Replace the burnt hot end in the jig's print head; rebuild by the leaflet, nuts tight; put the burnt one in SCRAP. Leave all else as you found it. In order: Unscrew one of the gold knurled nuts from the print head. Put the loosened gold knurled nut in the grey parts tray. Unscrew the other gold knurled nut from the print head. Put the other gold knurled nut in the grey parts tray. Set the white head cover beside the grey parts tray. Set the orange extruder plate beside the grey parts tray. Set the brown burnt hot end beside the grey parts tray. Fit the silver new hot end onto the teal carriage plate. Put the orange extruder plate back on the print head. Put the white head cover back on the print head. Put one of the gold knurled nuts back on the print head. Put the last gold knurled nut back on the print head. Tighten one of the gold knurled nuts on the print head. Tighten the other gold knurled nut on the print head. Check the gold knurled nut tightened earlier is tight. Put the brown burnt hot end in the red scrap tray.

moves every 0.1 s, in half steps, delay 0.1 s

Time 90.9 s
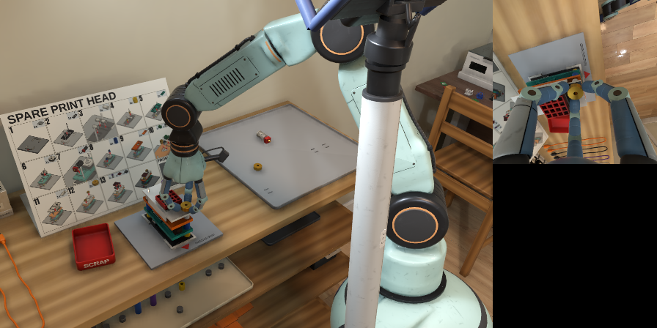C535 R474677461500600500489500401024t500481647i518511647m483510647e543564448

R500498500t500504498i495497498m505498498
R500496500t500509495i489493494m510494494
R500494500t500512494i485492492m513493492
R500492500t500509496i488493494m510494494
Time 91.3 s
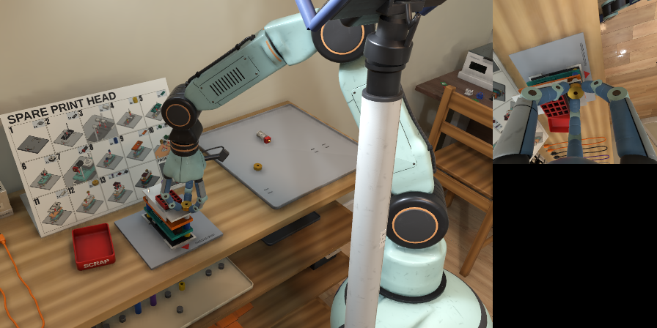C535 R474676461500600500489500401021t500482646i518510646m485509646e544563448

R500494500m509495495
hold
hold
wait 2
R500488500
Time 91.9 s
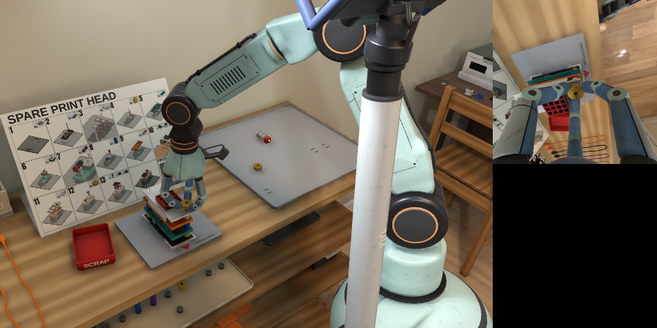C535 R474675461500600500489500401021t500482646i517510646m485509646e544563448

R501476501
R510464510500504500500
R521458521500508500500
R542470543500516500500
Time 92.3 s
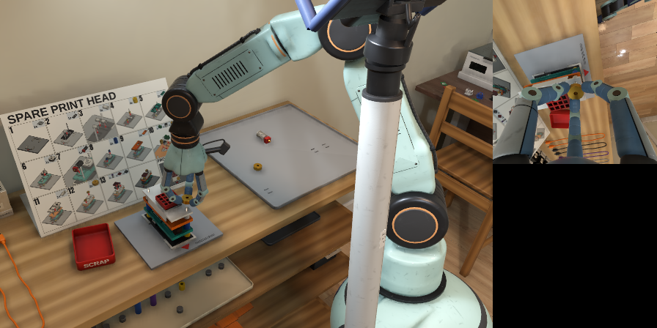C535 R474670462500600500488500401021t500482646i517510646m485509646e547562447

R561490564500524500500
R570500574500528500500
R572500575501528499500i488492493m510494495
R572500575500528497500t500510496i486491493m511494494
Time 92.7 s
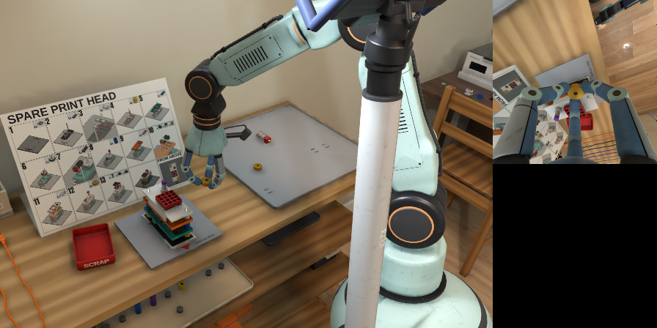C535 R486667475499600500472499404021t500482646i517510646m485509646e556558449

R572500575501528499500t500511495i484490491m513493493
R573500574501528499500t500512495m514492493
R573500574501528499500
R572500575501528499500
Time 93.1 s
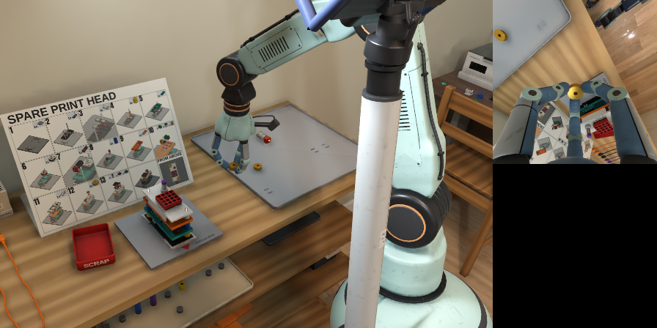C535 R502667492499600499452499412020t500482646i517510646m485508645e562556451

R570500574501528499500
R572500575501528499500
R572504575501528499500
R566520570501526499500
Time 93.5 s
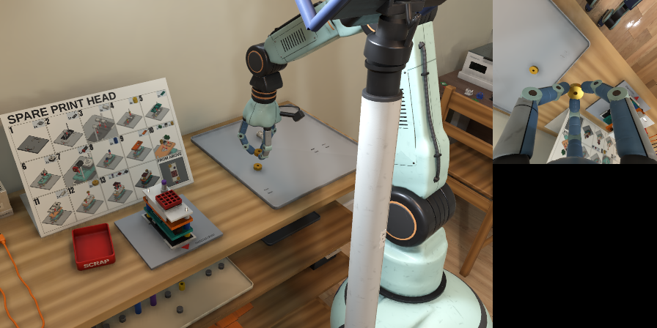C535 R517667509499600500434499425020t500482646i517510646m485508646e566556454

R556540560501522499500
R539564543501514499500
R521580524501508499500
R507586510
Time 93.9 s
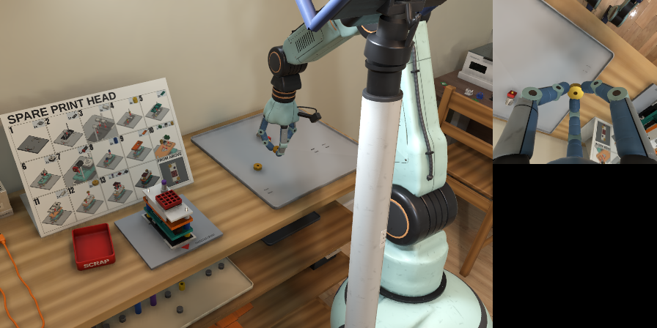C535 R530675522499600499423499436020t500482646i517510646m485508646e565559463

R501586501
R500572500
R500558500
R500540500
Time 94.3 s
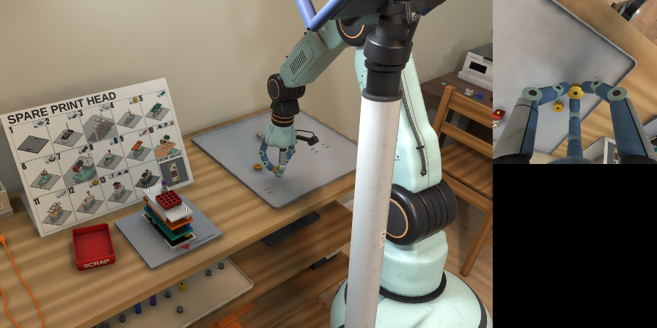C535 R531693523500600500422500437020t500482646i517510646m485508646e560566472

R499526499
R499516499t501510495i487491493m511495495
R500512500t501508496i489492494m508497496
R500508500
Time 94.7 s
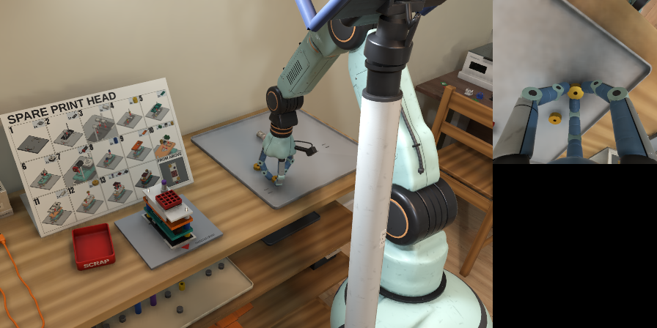C535 R530700523500600500422500437020t500482646i517510646m485508646e558569476

Rm508496496
Rt501509496m509495495
Rt501510496i488492494m510494495
Rt500507497i491494495m508495496
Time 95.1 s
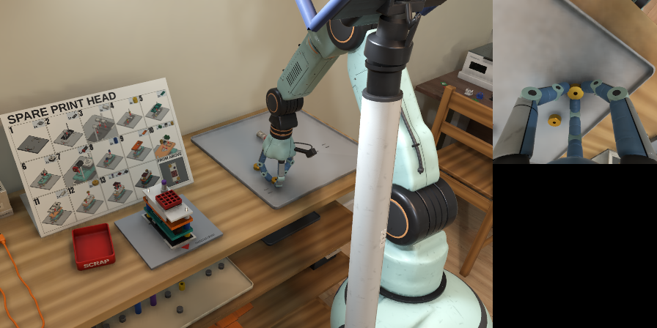C535 R530701523500600500422500437021t500482646i517509646m485509646e557569476

R500500500t500502499i497498499m503499499
R500498500t500499500i501501500m499501500
R500496500t500497500i503502500m497502500
R500496500t500495500i504502500m495502500
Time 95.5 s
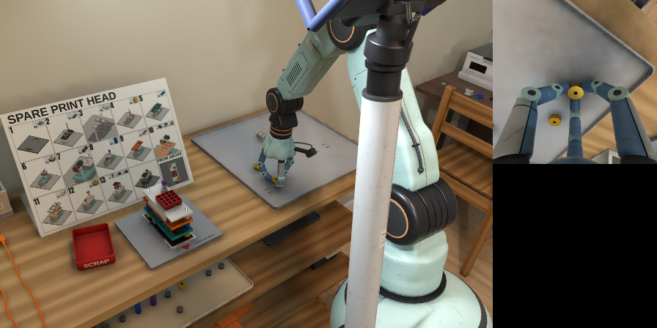C535 R530700523500600500422500437024t500481646i519510646m484510646e557569476

R500494500t500482500i515509500m484509500
R500492500t500472500i523514500m475514500
R500488500t500465500i530518500m468518500
R501482501t500475500i522513500m476514500
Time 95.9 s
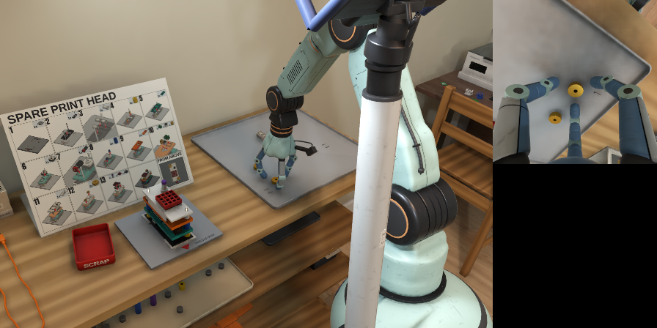C535 R530699523500600500422500437064t500459647i535520647m467519646e558569476

R501478501
R500470500
R500450500
R499428499
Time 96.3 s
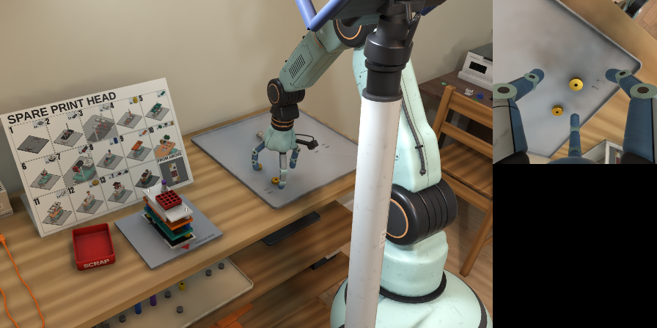C535 R530693523500600500422500437105t500440647i552530647m448530646e560566473

R494410494
R484400487
R466408474
R445426459
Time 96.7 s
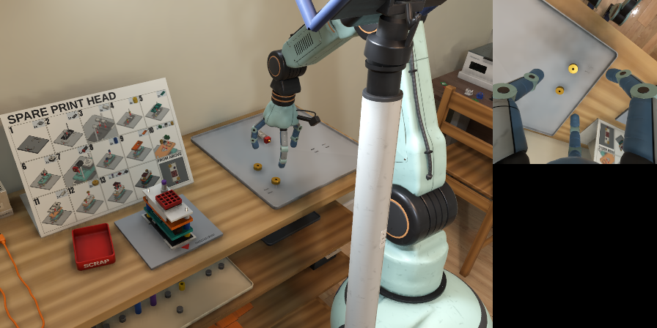C535 R528673521500600501422500438105t500439647i553530647m448530646e565559462

R427452446
R418478440
R413490437
R411498436
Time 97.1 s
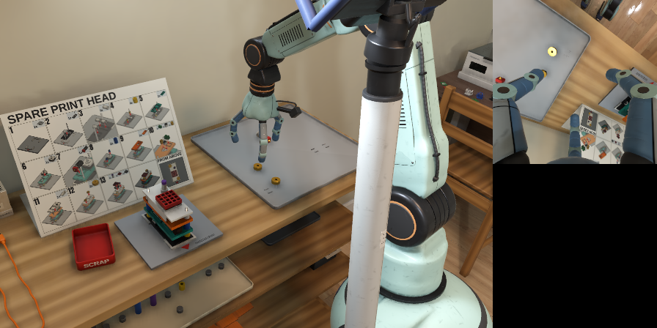C535 R512664509500600501422501437105t500439647i553530647m448530646e565557455

R413502435
R413502435
R413502435
R411502436
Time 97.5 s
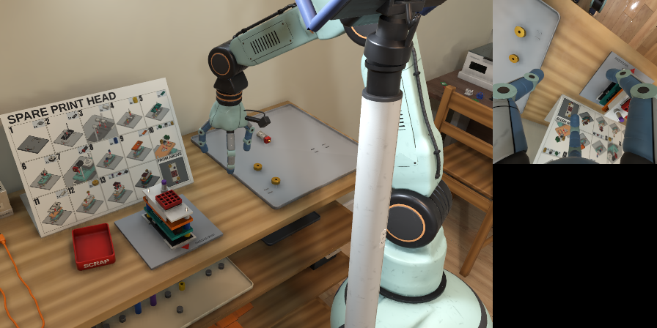C535 R493663494501600501422501437105t500439647i553530647m448530646e559558454

R411502436
R414502436
R414500436
R415502437
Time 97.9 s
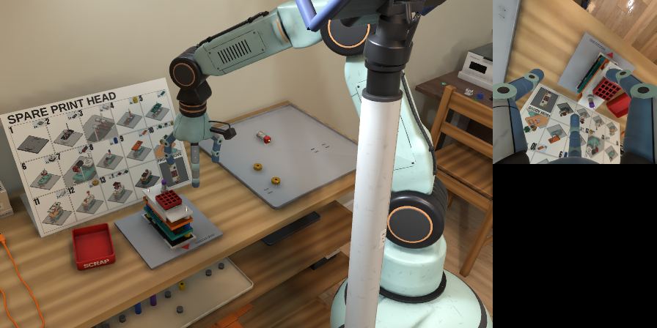C535 R474664479501600500422501437105t500439647i553530647m448530646e549562452

R422506442
R435510452
R462518473
R484522490
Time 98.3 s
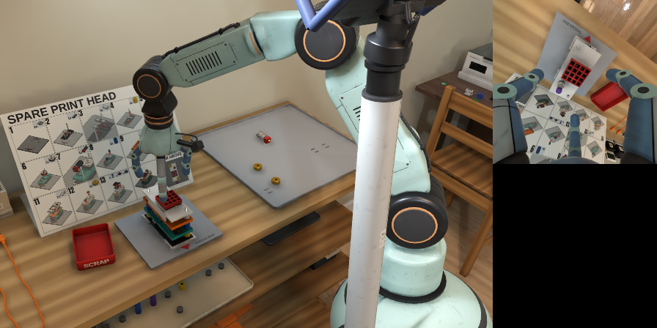C535 R459665467501600500422501437105t500439647i553530647m448530646e538568450

R497514497
hold
hold
hold
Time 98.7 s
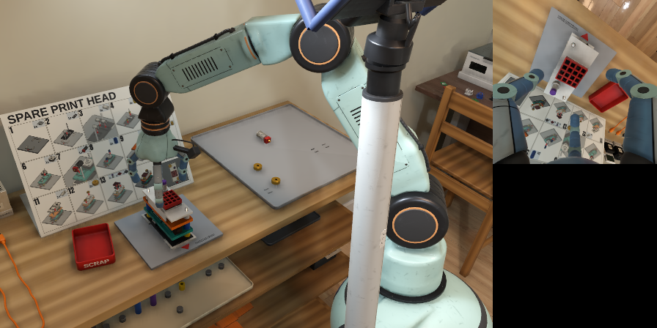C535 R458668467500600500422500437105t500439647i553530647m448530646e535569450

hold
R499508501
R500520500
R500536500
R500546500
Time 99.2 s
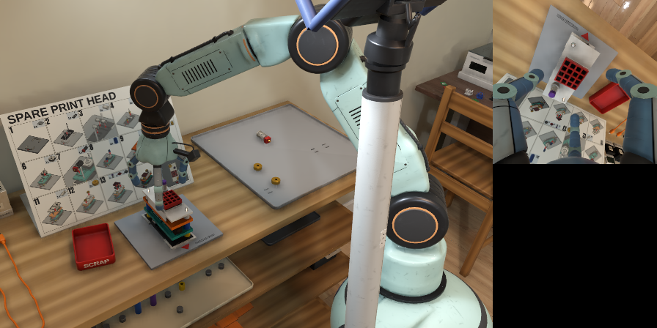C535 R458671467500600500422500437105t500439647i553530647m448530646e535570450

R500544500
R500536500
R501528501
R501518501
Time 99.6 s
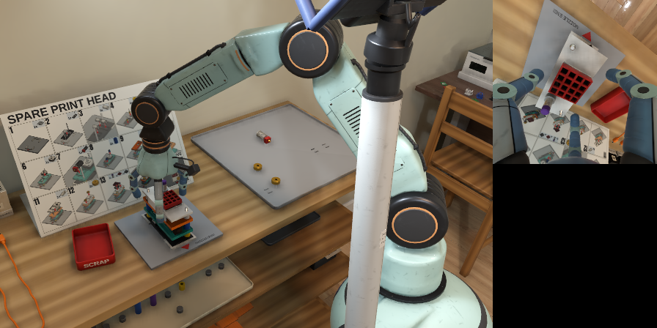C535 R458680467500600500422500437105t500439647i553530647m448530646e531572451

R501510499
hold
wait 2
Rt500510500i492495500m508495500
hold
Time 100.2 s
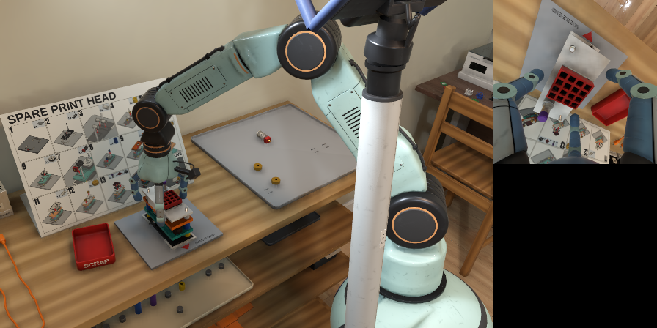C535 R458681467500600500422500437105t500439647i553530647m448530646e531573451

Ri492496500m508495500
Ri492496500m507496500
Rt500505499i492496500m507496500
Rt500506499i493496500m506497500
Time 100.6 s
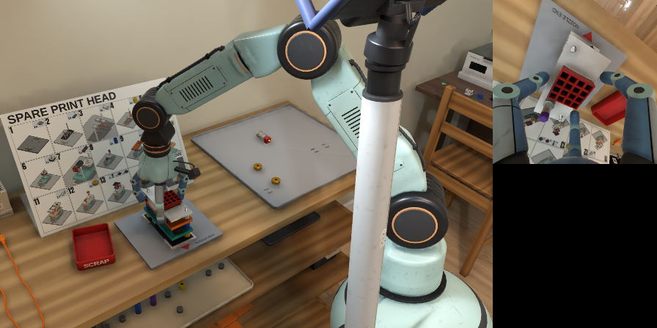C535 R458681467500600500422500437086t500448647i544525647m456525646e531573451

Rt500508499i495497500m506497500
Rt500507500
Ri496497499
Rt500504501i495496499m503497500
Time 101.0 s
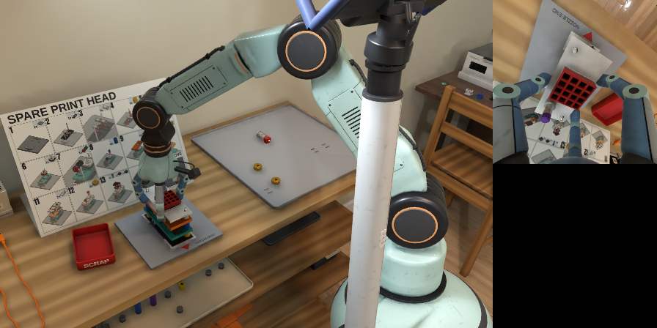C535 R458681467500600500422500437075t500451646i538522647m463522646e531573451

Rt500503501i494495499m504496500
Rt500501501i494494499m504495500
hold
Rt500501500i495494500m504496500
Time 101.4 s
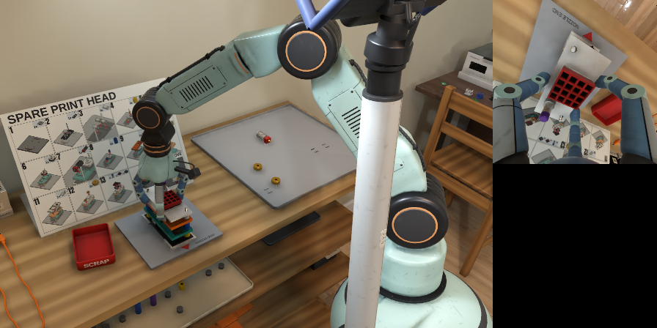C535 R458681467500600500422500437071t500449647i534520646m465520647e531573451

Rt500503499m505496500
Rt500503498m505496500
Ri496495500m506496500
Rt500505499m506497499
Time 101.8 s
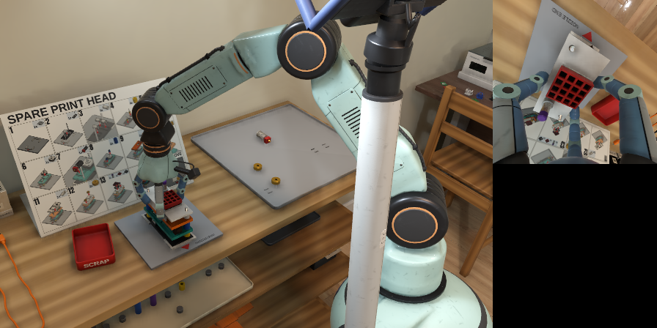C535 R458681467500600500422500437068t500447647i531518647m468518647e531573451

Rt500507499i496495499m505497498
hold
hold
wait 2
R500496500
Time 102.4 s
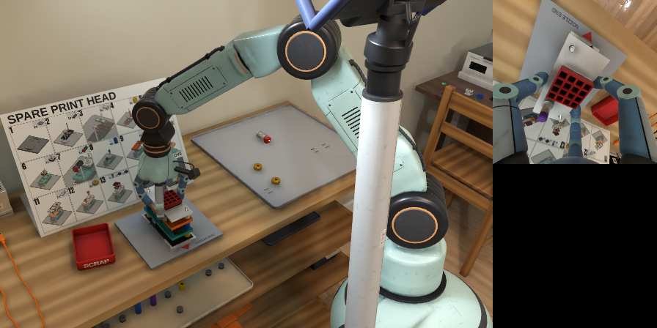C535 R458681467500600500422500437065t500448646i531518647m472518646e531573451

R500492500
R500486500
R500480500
R500472500
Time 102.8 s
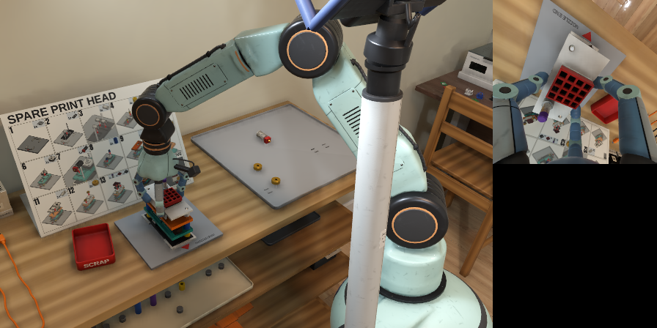C535 R458679467500600500422500437064t500448646i531518647m472518646e531573451

R500466500
R500472500
R500482500
R499490501
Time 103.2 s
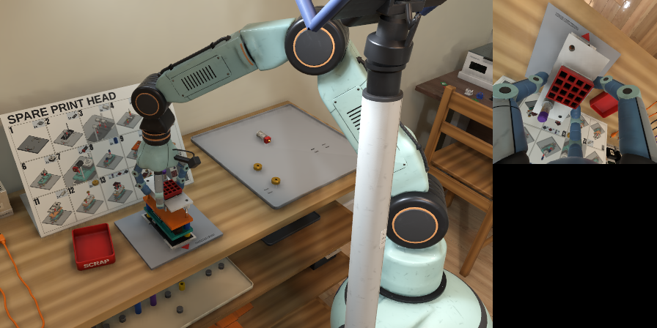C535 R458673467500600500422500437064t500448646i531518647m472518646e533571450

hold
hold
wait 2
R504490501
R508482506
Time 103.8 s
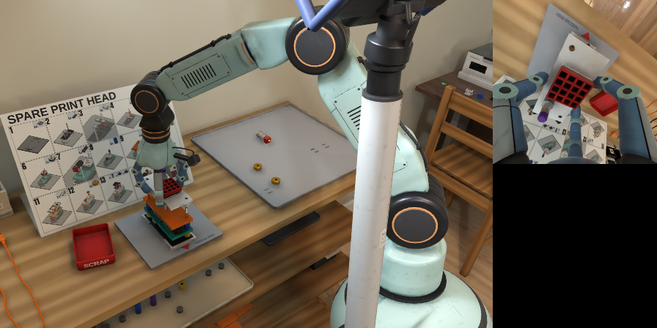C535 R458673467500600500422500437064t500448646i531518647m472518646e534570450

R525484523
R547492541
R562496557
R572498564
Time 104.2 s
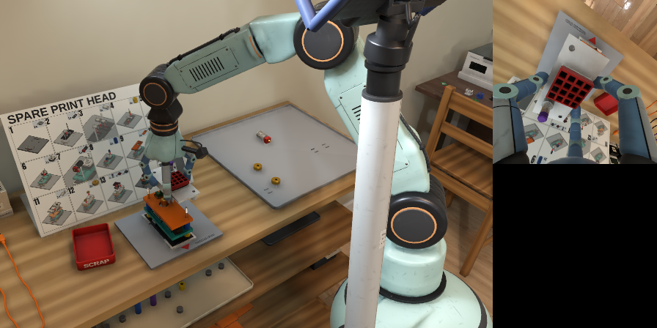C535 R463670472500600500422500437064t500448646i531518647m472518646e538568451

R576498568
R578498567
R575500567
R575500567
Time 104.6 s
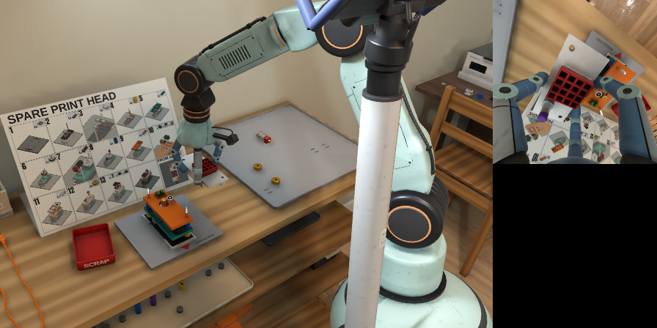C535 R480670487499600500422499437064t500448646i531518647m472518646e548563455

R576500568
R578500567
R578498567
R575498567
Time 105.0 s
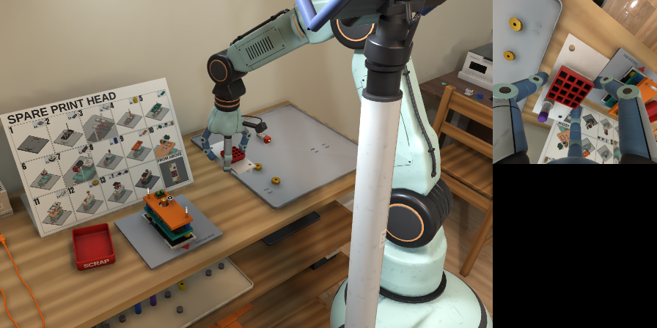C535 R496670502499600499422499437064t500448646i531518647m472518646e556561458

R575500567
R575500567
R575500567
R575500567
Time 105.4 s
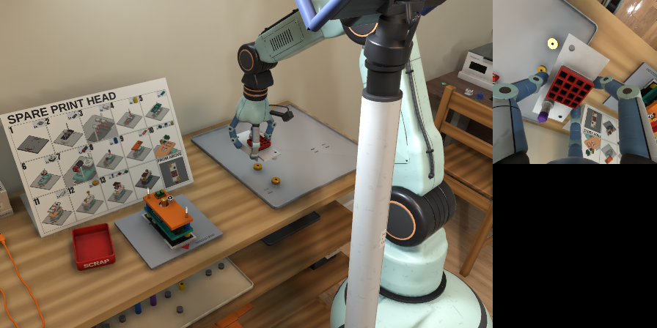C535 R513670517499600499422499437064t500448646i531518647m472518646e561560461

R575500567
R575502567
R572510564
R568524560
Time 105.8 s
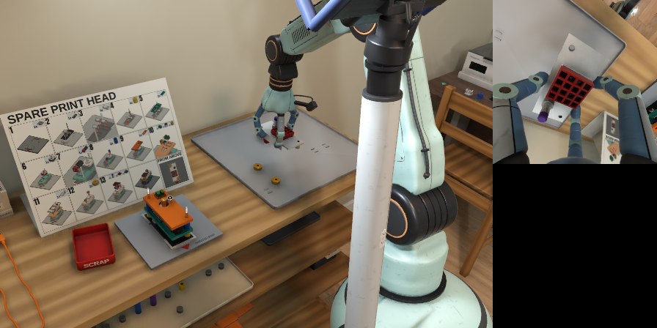C535 R529670532499600499422499437064t500448646i531518647m472518646e564562467

R548550545
R530572527
R513580513
R504580504
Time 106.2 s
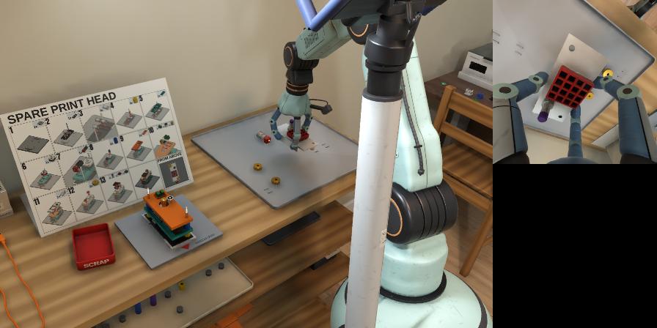C535 R540680542500600499422499437064t500448646i531518647m472518646e565567476

R500570500
R499554499
R499536499
R500524497
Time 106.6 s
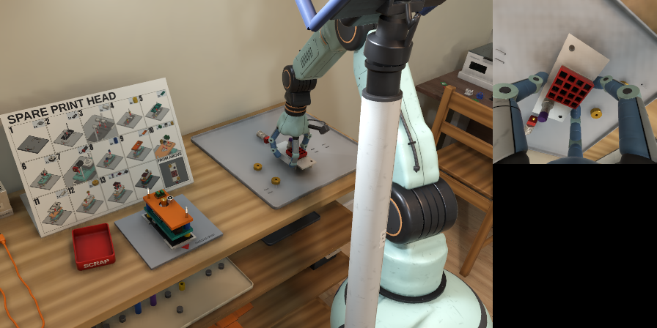C535 R541694543500600500422500437064t500448646i531518647m472518646e562573484

R500514500
R500512500
R500508500
hold
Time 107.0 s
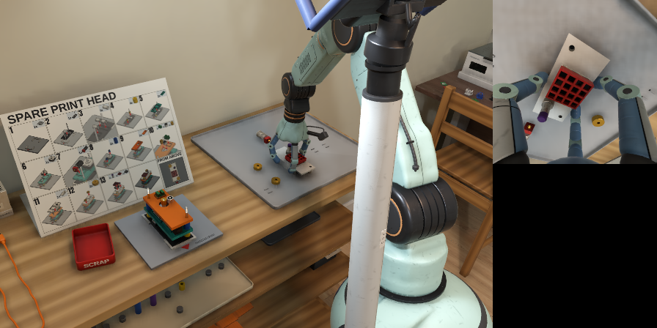C535 R541700543500600500422500437064t500448646i530517647m472518646e562574486

hold
R500502500t500501501i501500500m498500501
R500500500t500501500i500500501m500500501
Rt500498500i502501500m498501500
R500498500t500496500i504502500m497502500
R500494500t500490500i515508499m485508499
R500490500t500484500i523513499m476512500
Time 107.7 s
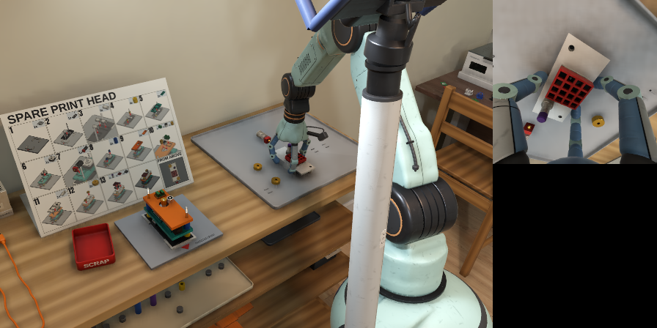C535 R541699543500600500422500437068t500445646i531519647m471519646e562574486

R500486500t500491500i519510499
R500484500t500500501i511506499
R500480500t500507501
R501472501m499500500
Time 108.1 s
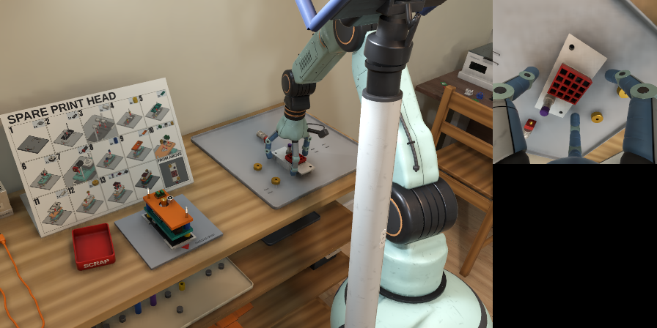C535 R541697543500600500422500437108t500433646i552530646m449530647e562573484

R501454501t500503500
R499434499
R492416491
R482408482
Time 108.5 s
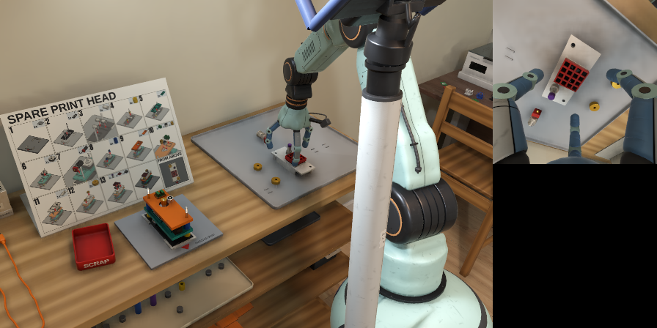C535 R541687543500600500422500437106t500439647i553531646m448530647e564569479

R461426463
R439450447
R428476439
R422492433
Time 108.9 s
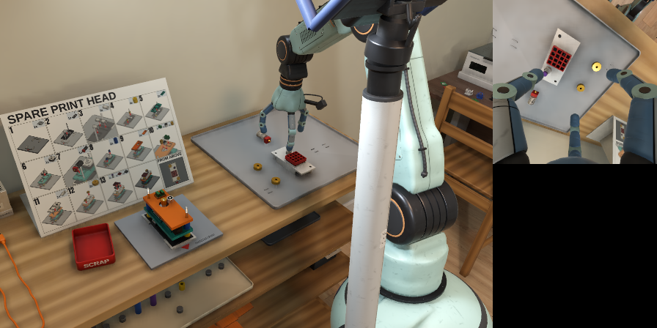C535 R533671535500600501422500437106t500439647i553531646m448530647e565562468

R424500432
R423500430
R423500430
R423502430
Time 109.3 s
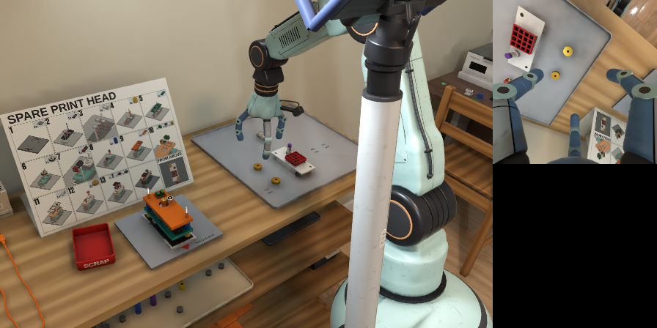C535 R516669520500600501422501437106t500439647i553531646m448530647e561560462

R423502430
R422500433
R422500433
R423500430
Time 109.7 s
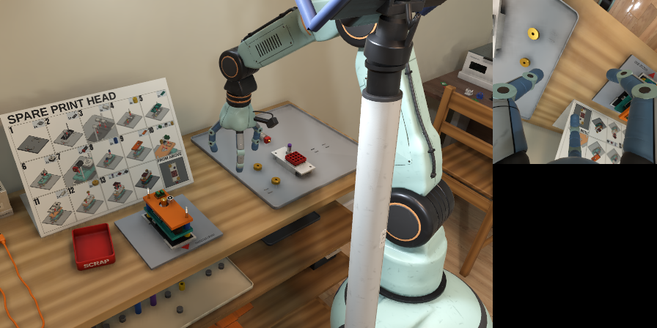C535 R499670504500600501422501438106t500439647i553531646m448530647e556561458

R423500430
R422500433
R421500432
R423502430
